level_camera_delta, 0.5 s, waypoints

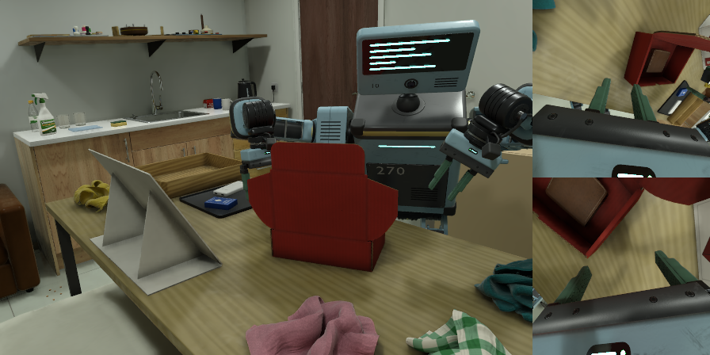R -15 340 1072, 7 99 -12, -86 0 -51, 105. L 371 294 874, -46 87 20, -78 -50 37, 35. Base. Camera 475, -2 27 96, 100 6 0

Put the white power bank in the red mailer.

R439507618500537500500 L500499500500500500500 B500500500
